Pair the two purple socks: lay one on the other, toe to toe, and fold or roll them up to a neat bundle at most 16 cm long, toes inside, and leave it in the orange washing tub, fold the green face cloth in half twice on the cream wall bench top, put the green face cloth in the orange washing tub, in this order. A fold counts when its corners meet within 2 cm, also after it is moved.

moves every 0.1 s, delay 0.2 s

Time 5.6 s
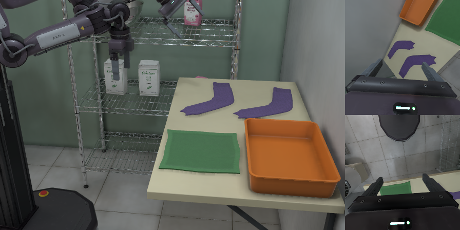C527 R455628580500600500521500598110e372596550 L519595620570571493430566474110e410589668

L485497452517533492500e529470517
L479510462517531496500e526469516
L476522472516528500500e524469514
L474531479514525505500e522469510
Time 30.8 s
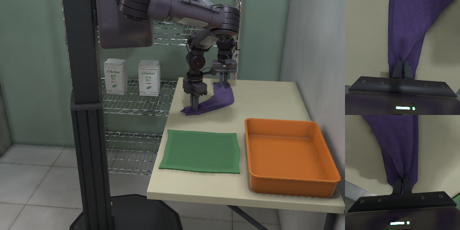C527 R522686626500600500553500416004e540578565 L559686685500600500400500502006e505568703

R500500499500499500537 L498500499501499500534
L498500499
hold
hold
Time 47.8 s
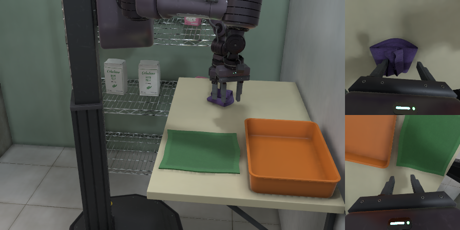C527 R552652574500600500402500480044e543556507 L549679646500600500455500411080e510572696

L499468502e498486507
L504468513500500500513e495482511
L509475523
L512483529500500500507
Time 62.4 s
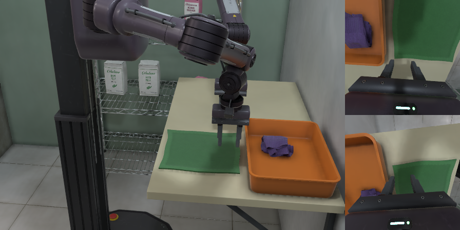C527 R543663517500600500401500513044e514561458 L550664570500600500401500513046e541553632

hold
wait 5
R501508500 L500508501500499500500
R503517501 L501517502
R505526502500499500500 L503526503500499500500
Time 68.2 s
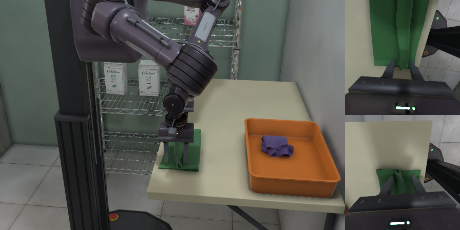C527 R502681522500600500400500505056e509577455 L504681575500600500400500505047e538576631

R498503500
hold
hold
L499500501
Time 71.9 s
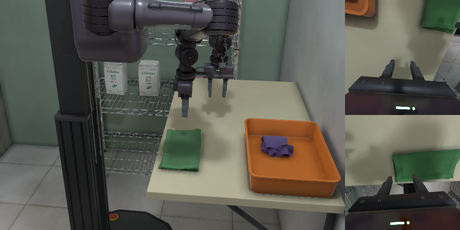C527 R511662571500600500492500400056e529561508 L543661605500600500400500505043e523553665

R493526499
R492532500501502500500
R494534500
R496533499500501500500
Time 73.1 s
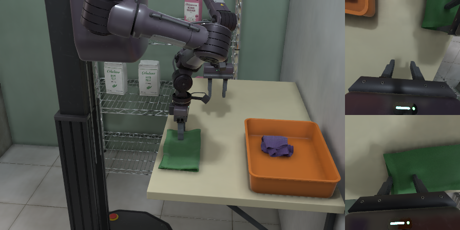C527 R508686571500600500489500401053e525579510 L543661605500600500400500505043e523553665

R498501491500500500490
R498501491500500500490
R498501491500499500490
R498501492500499500490
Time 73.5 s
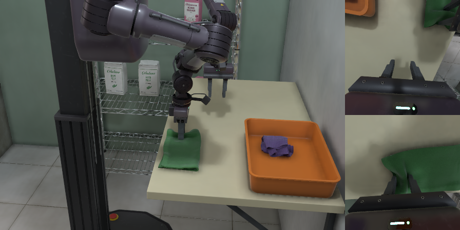C527 R508686569500600500489500401033e526578508 L543661605500600500400500505043e523553665

R498501492500500500490
R499501494500500500491
R499502495499500500493
R499502497499500500494
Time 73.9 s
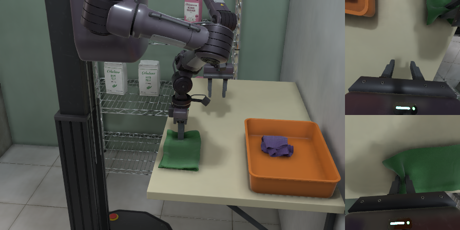C527 R507685567500600501489501401015e526578505 L542661605500600500400500505043e523553665

R499502497500500500494
R499502498500500500495
hold
R499500497
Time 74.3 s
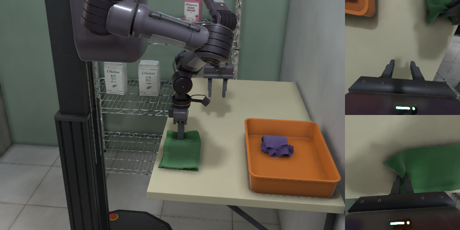C527 R507685566500600501489500401010e526578505 L542661605500600500400500505043e523553665

R499491491
R498481485
R497472479500501499500
R496469473
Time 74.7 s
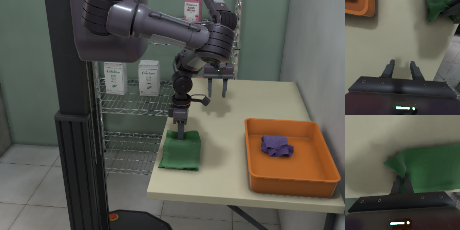C527 R507684565500600500489500401010e526577504 L543661605500600500400500505043e523553665

R494476466500502500500
R494486461500503501500e497483463
R494501459
R495513461500502500500
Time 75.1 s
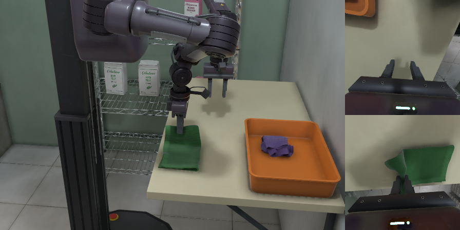C527 R506672553501600500488500401010e527569491 L543661605500600500400500505043e523553665

R495518470
R496518479
R498511489
R499503496
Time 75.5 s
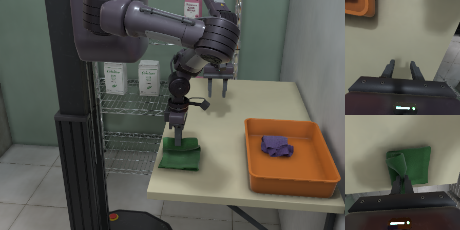C527 R504676537500600501485501401010e524568477 L543661604500600500400500505043e523553665

hold
hold
hold
hold
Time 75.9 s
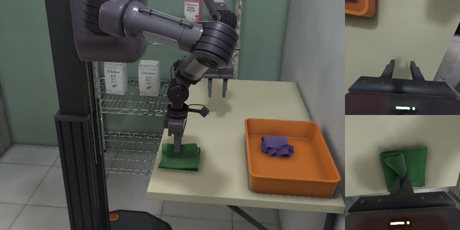C527 R504679534500600500485500401010e523569475 L543661605500600500400500505043e523553665

R499500499500501500510
R499499499500501500531
hold
R499498498500500500540
R499499497500500500540
R499499497500500500532
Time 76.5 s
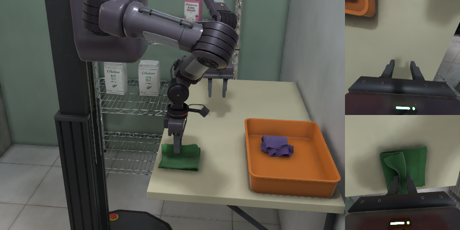C527 R504679534500600500484500401028e523569475 L543661605500600500400500505043e523553665

R499502497
R499504498
hold
R499500499
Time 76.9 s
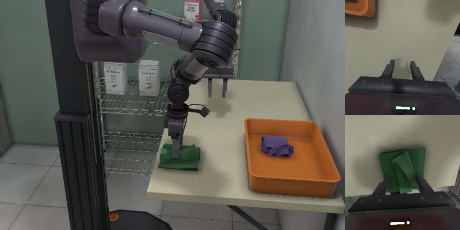C527 R504679533500600500484500401074e523569474 L543661605500600500400500505043e523553665

hold
hold
hold
hold
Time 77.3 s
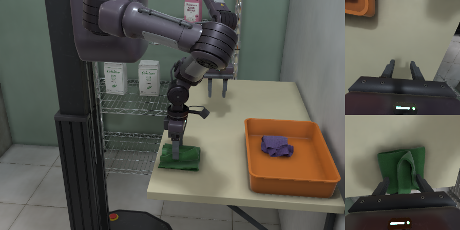C527 R504680533500600500484500401074e522569473 L543661605500600500400500505043e523553665

R498500490500500500488e493503488
R496500480500500500467e485506472
R495500470e476506460
R495498465500500499461e470504456
R495490469e474494463
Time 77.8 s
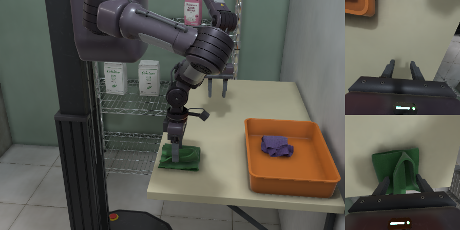C527 R503680528500600500484500401066e519570468 L543661605500600500400500505043e523553665

R496481479500500500504e482487476
R499472494500499500500e493484490
R500468507500498500528e504484502
R500473512499497500500e512487509
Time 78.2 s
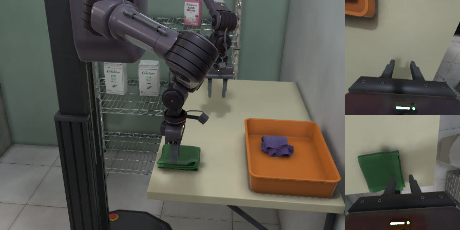C527 R501674516500600500484500401035e508569452 L542661604500600500400500505043e523553665

R500481511499497500500e512490511
R499490507500498500500
hold
hold
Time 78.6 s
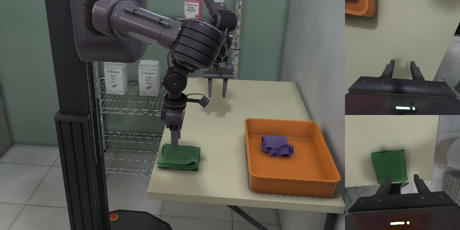C527 R502663520501600500488500401063e512563454 L543661605500600500400500505043e523553665

hold
hold
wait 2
R499499501
hold
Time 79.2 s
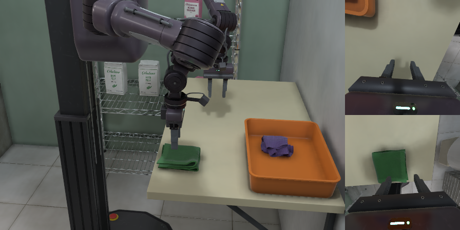C527 R502663521500600500488500401063e512562455 L543661604500600500400500505043e523553665

hold
hold
R502506507
R504514515
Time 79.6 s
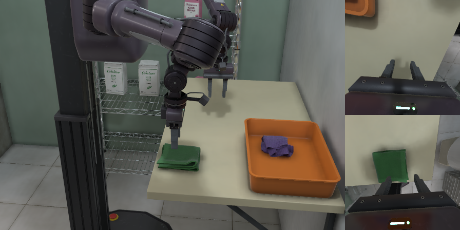C527 R502663521500600500488500401063e512562455 L543661604500600500400500505043e523553665

R507520523
R508524528
R507529526
R505532519
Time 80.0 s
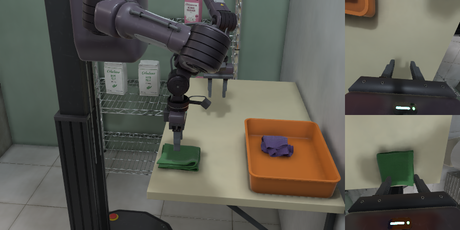C527 R504670529500600500488500401063e516567462 L543661604500600500400500505043e523553665

R502528509
R500521502
R499511500500501500500
R499504499500501500490
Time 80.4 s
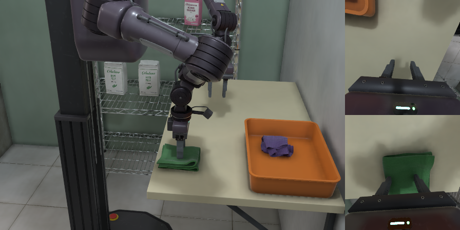C527 R506683536500600500488500401063e520577472 L543661605500600500400500505043e523553665

R499503499501501500490
R499502499501500500490
R499502499500500500490
R499502499500500500490e502498502
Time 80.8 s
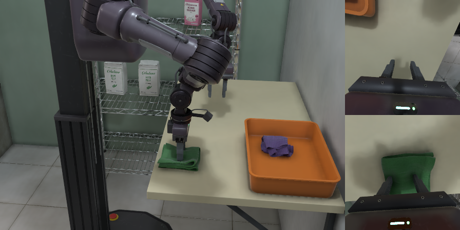C527 R507684536500600500488500401053e519578472 L542661605500600500400500505043e523553665

R499502499500500500490
R498502499500500500490
R498502499500500500490
R498502499501500500490
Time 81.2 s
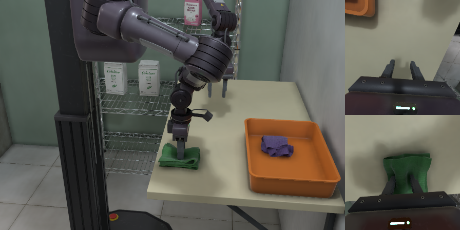C527 R507684536500600500488500401036e520577473 L542661605500600500400500505043e523553665

R499502499501499500490
R499502499500499500490
R499503498500500500490
R499502498500500500490
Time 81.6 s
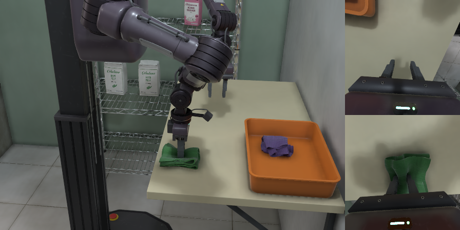C527 R507684536500600500489500401023e520577472 L542661605500600500400500505043e523553665

R499502498500500500490
R499503498500500500490
R498502497500500500490
R498502497499500500491
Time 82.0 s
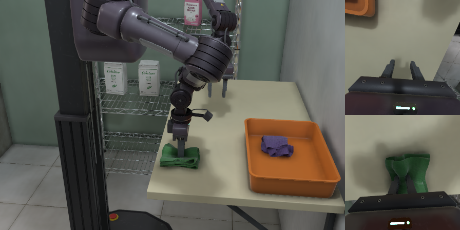C527 R507684536500600501489501401019e520577472 L542661605500600500400500505043e523553665

hold
hold
R499493497
R501482497
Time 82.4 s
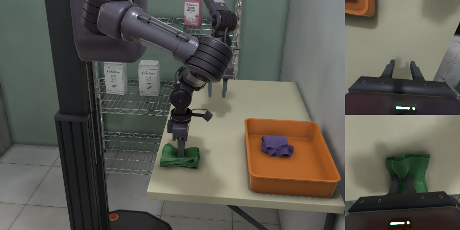C527 R507684536500600500489500401018e520578473 L543661605500600500400500505043e523553665

R504470496
R506461496
R513459493500500500500
R521462490
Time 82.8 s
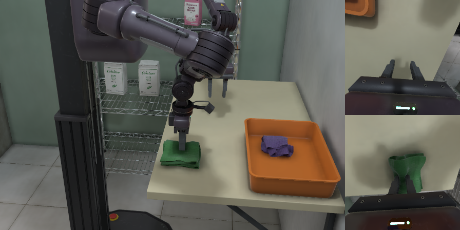C527 R508675535500600500489500401018e520573471 L543661604500600500400500505043e523553665

R528467487
R532472485e494473485
R534475484
R531478485
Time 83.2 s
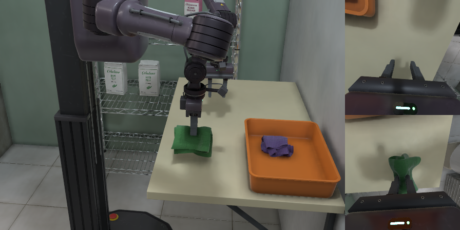C527 R519659531500600500489500401018e519562464 L543661605500600500400500505043e523553665

R524483489
R517488492
R508493495
hold
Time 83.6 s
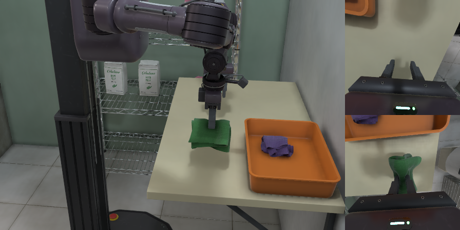C527 R531650525500600500489500401018e516553459 L543661604500600500400500505043e523553665

hold
hold
R499500500
hold
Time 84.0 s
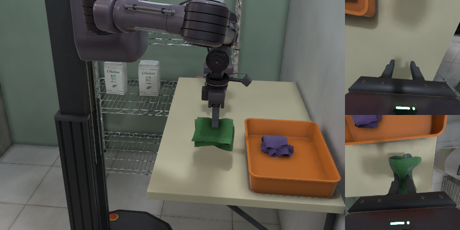C527 R533649525500600500489500401018e515552459 L542661605500600500400500505043e523553665

hold
hold
hold
hold
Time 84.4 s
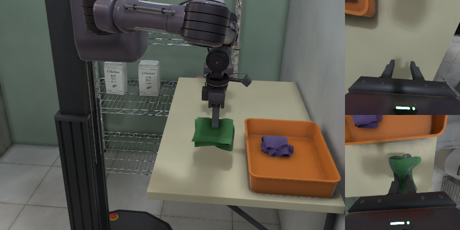C527 R533649525500600500489500401018e515552459 L543661605500600500400500505043e523553665

hold
hold
hold
hold
